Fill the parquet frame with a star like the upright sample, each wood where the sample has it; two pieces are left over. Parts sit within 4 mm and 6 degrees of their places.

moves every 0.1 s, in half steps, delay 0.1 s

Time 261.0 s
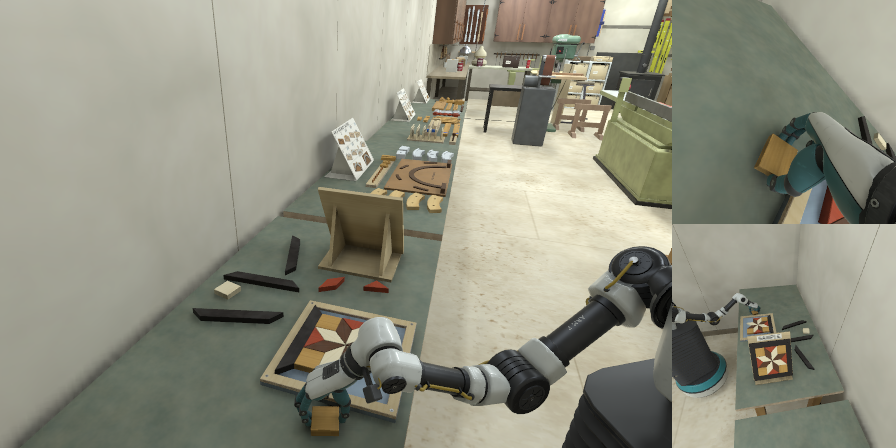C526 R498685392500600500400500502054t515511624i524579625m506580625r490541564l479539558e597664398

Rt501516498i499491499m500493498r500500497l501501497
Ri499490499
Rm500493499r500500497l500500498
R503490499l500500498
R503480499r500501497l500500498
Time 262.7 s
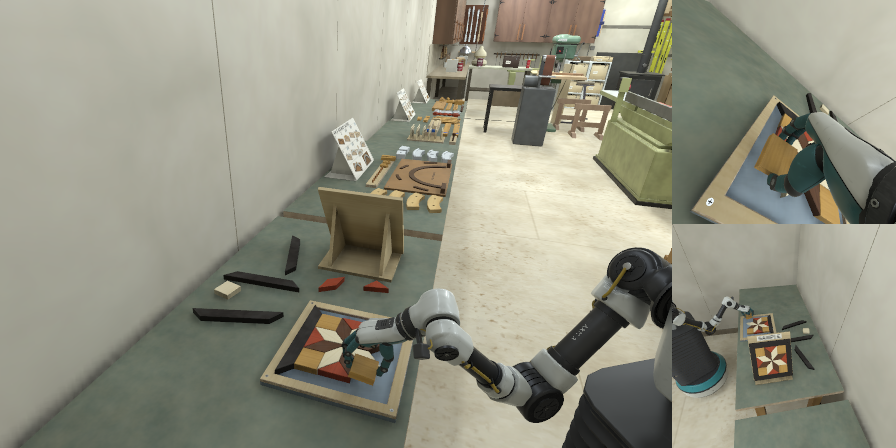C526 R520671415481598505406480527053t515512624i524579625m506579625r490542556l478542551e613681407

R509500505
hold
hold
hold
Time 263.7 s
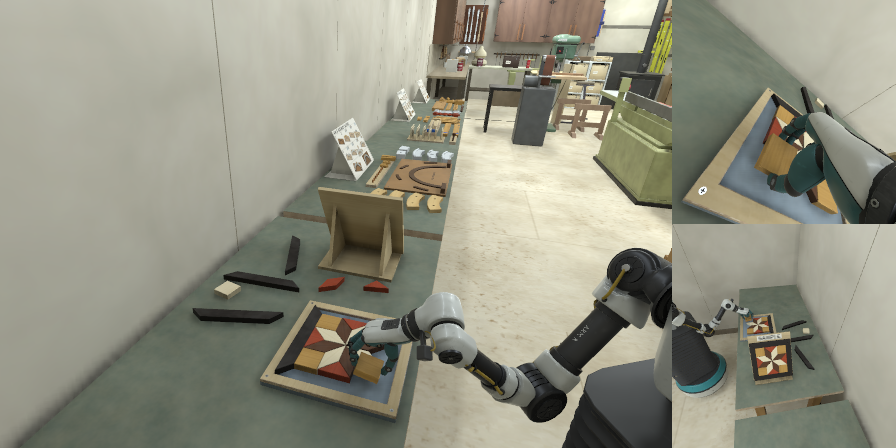C526 R523675419480598507407479532053t515512624i524579625m506579625r490542556l478542551e616683409

R500522504
R498516508
R497508510
R498504508
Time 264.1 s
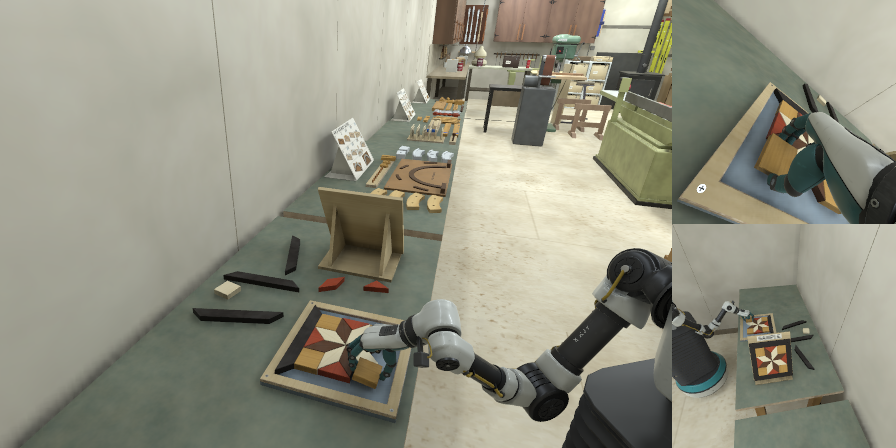C526 R522679420481598507407479532053t515512624i524579625m506579625r490542556l478542551e618685410

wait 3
Rt500508500i500495500m500497500
Rt501500500i500499500m500499500
Rt500498500i500502500m500502500
Rt500496500i500504500m500504500
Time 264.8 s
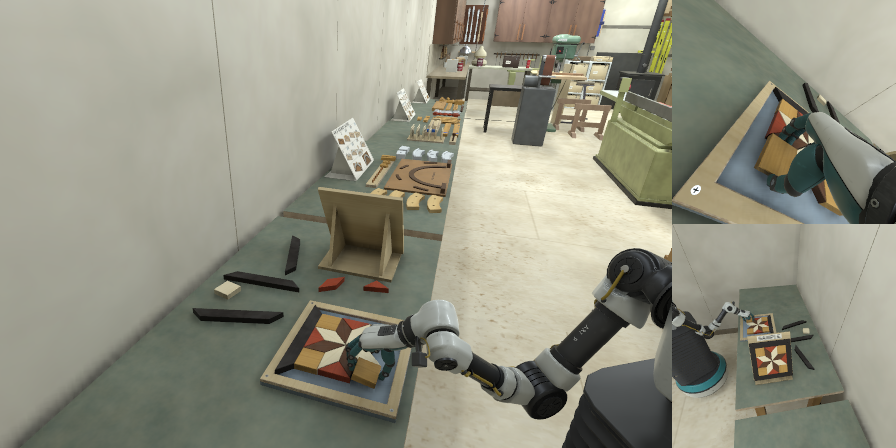C526 R522681421480598507407479532055t515510624i524579626m506580626r490542556l478542551e618685412

Ri500504500m500505500
Rt500498500i500504500r500499501l500499501
Rt500500499r500497503
Rt500501500r500499506l500499504
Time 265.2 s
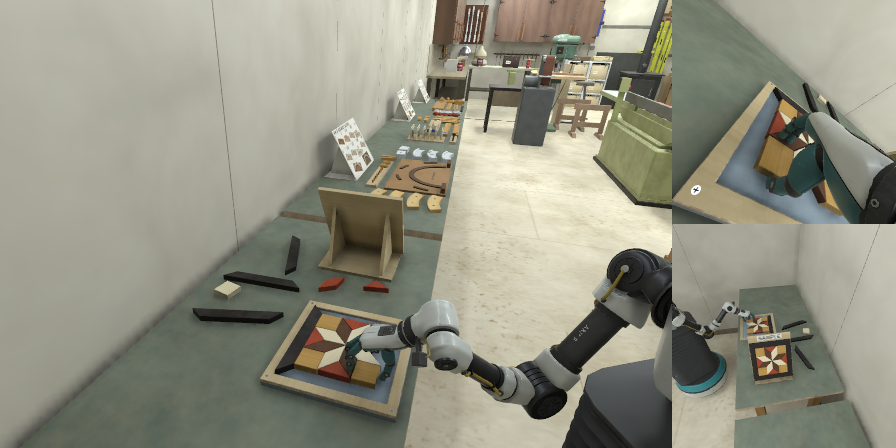C526 R522680421480598507407479532063t515507624i524584626m506585626r490541557l478541551e618685412

Rr500499505
R501496498l501499506
R500496500r500500502
R498496499r500500502l501499504
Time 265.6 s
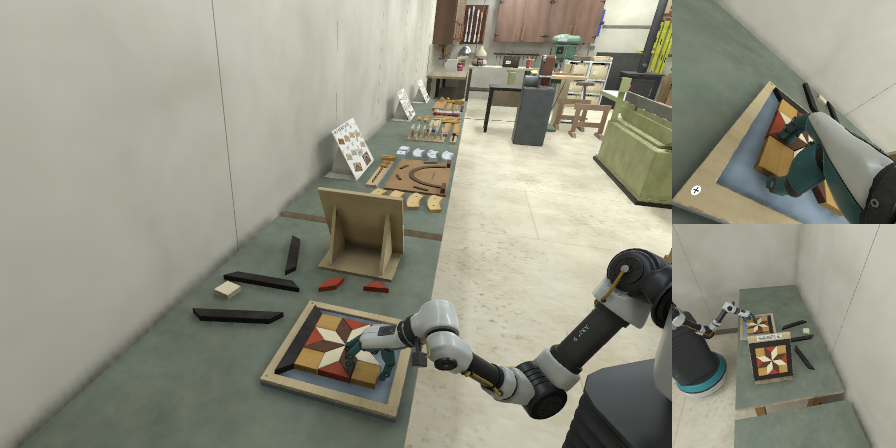C526 R522680421480598507407479532062t515508624i524585626m506585626r490540562l478540557e618685412

R500492500r500500502
R503486499r500500502
R504478500r500500502
R504470500
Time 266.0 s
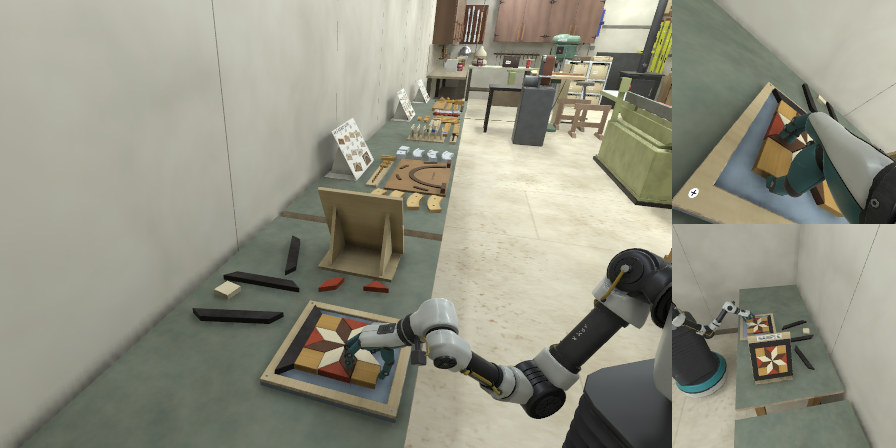C526 R521680421480598507407479532062t515508624i524585626m506585626r490540565l479539559e617685412

R505466512498506499500
R507466532498516499500
R510472557499526497500
R514480575499532495500
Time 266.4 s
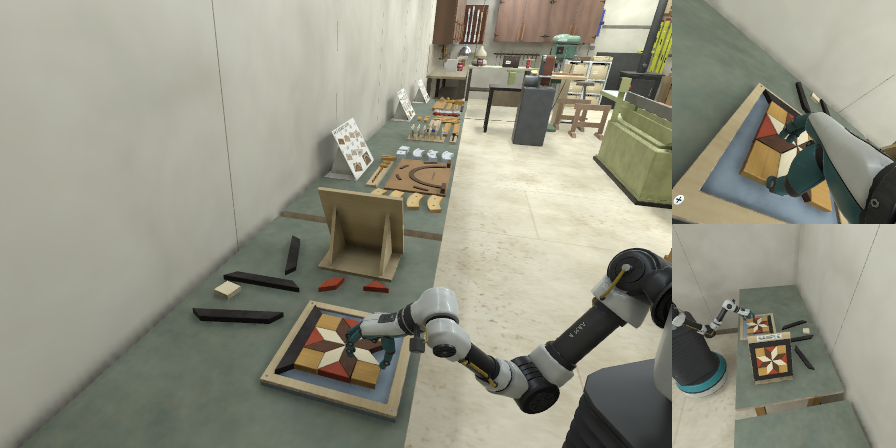C526 R522674426481598507410480538062t515508624i524585626m506585626r490540566l479539560e614683414

R515488588499536495500
R516494591498540496500
R518496592498540496500
R518496592496540495500
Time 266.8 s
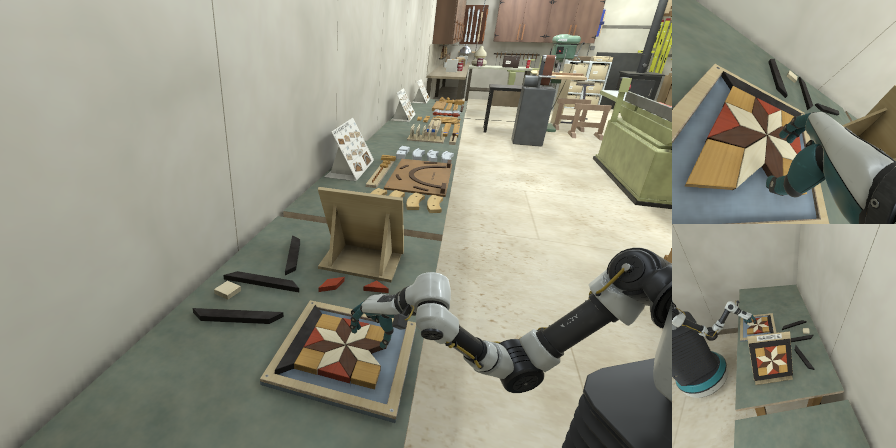C526 R525672443487599510421484560062t515508624i524585626m506585626r490540566l479539560e611681425

R515496592496540495500
R516498591496540495500
R516498591498540496500
R518498592497538498500
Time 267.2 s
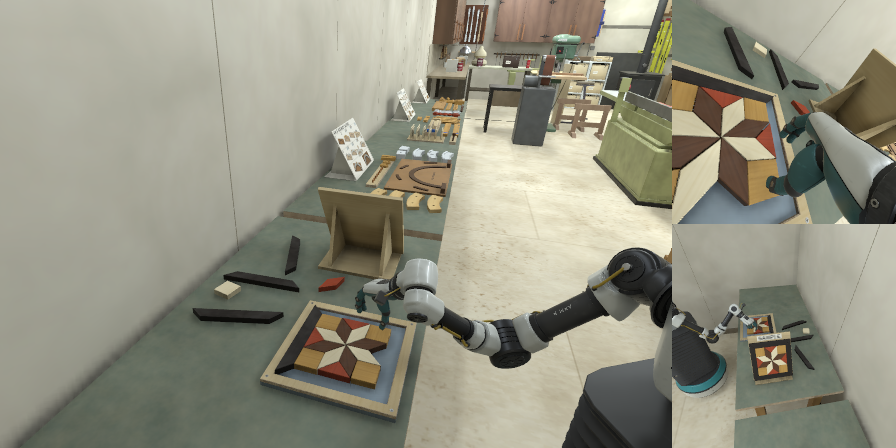C526 R528673462493599509440489579062t515508624i524585626m506585626r490540566l479539560e610677439

R516498591495538497500
R518500592495540497500
R518502592495540497500
R518502592497540498500
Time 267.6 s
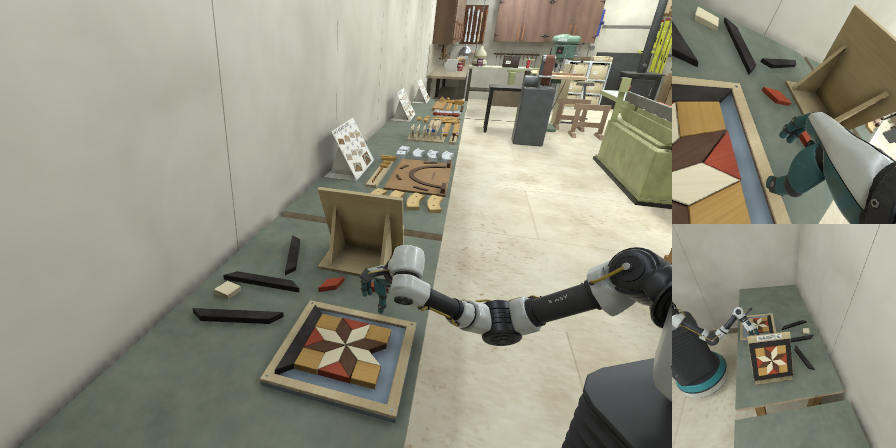C526 R531673480497600507463493593062t515508624i524585626m506585626r490540566l479539560e610671452

R516502591496538500500
R518502592496538500500
R518504592496538500500
R518506592496540500500
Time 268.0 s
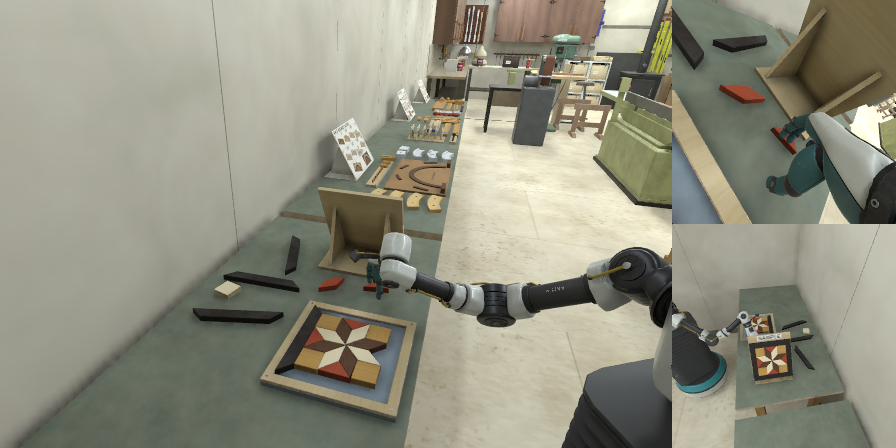C526 R534675499500600503489497599062t515508624i524585626m506585626r490540566l479539560e609664461

R516506584496536500500
R514504566497530501500
R511502544499520502500
R507500520
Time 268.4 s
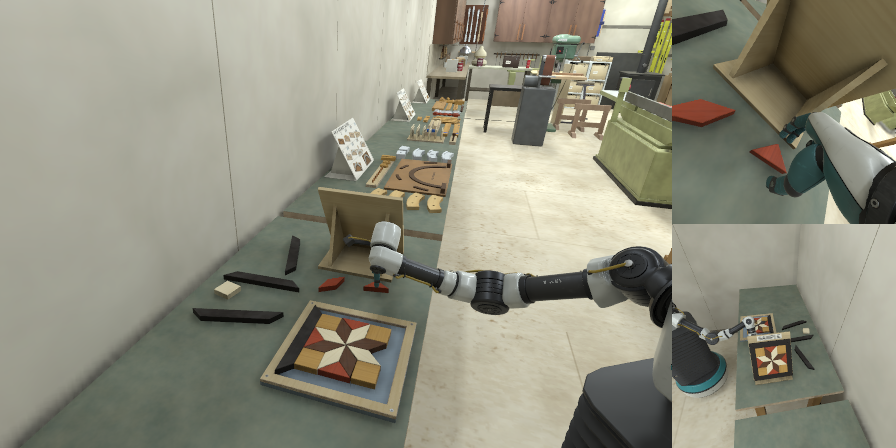C526 R536677513500600500510500599062t515508624i524585626m506585626r490540566l479539560e606657465

R503496506500502500500
hold
hold
hold
hold
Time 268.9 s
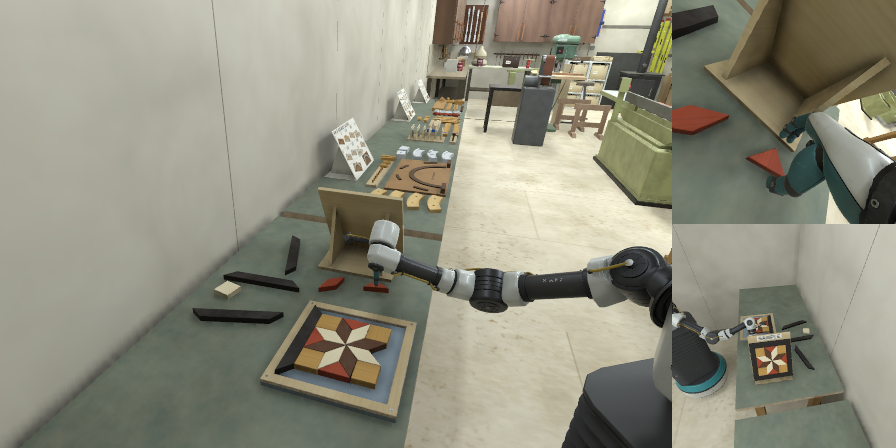C526 R536677516500600500514500599062t515508624i524585626m506585626r490540566l479539560e605655466

hold
R504504498500502500500t500505500i500495500m500495500
R504514498
R504530498t500505500i500495500m500495500
R504538498t500504500i500495500m500495500
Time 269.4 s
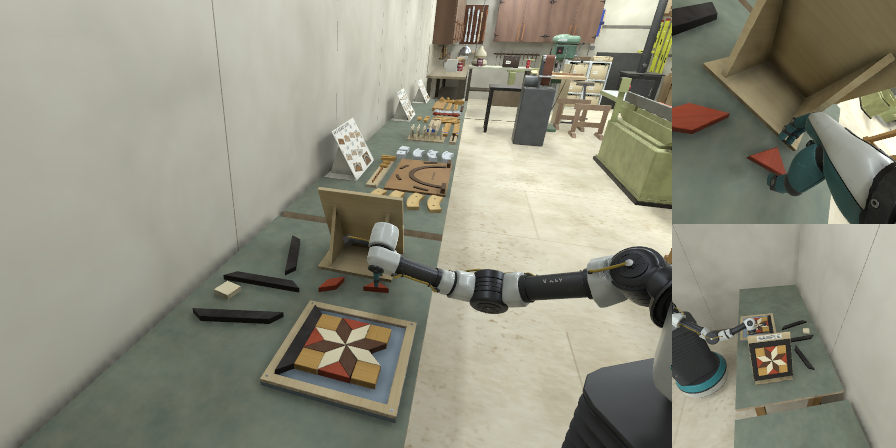C526 R536679516500600500515500599055t515511624i524581626m506581626r490540566l479539560e606656465

R504530498t500504500
R504516498t500499500i500499500m500499500
Rt500505499i500497499m500497499r500500499l500500499
Rt500502500i500499500m500499500r500501500l500501500
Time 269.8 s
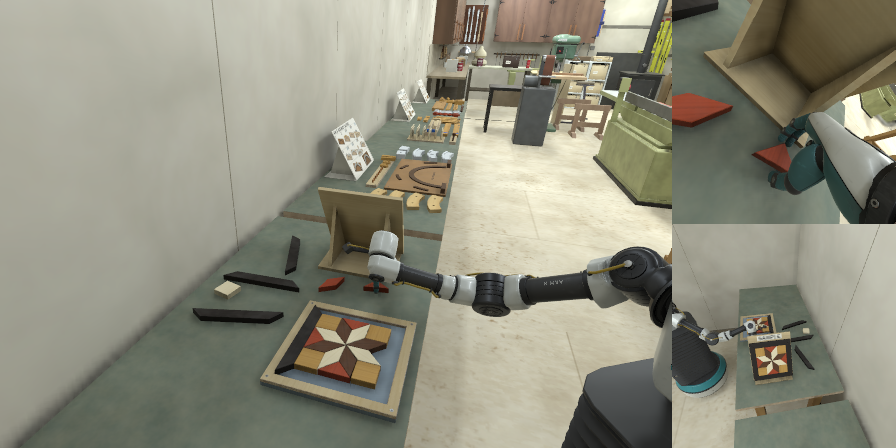C526 R537685516500600500515500599047t515515624i524577626m506577626r490540566l479539560e607658465

Rt500505500i500497500m500497500l500500499
Rt500500501i500501500m500501500r500500501l500500501
Rt500499500i500501500
Rt500505500i500495500m500495500
Rm500495500
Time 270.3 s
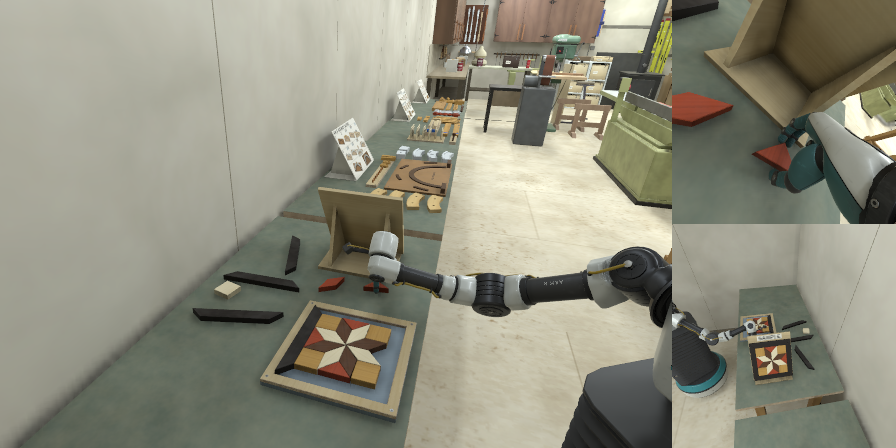C526 R537685516500600500515500599043t515518625i524576625m506576625r490540566l479539560e607658465

Rm500495500
Rt500504500i500495500m500495500
Rt500501500i500499500m500499500
Rt500506498i499498499m500498499r500500499l500500499
Rt501512497i499496499m500496498r500500497l501500497
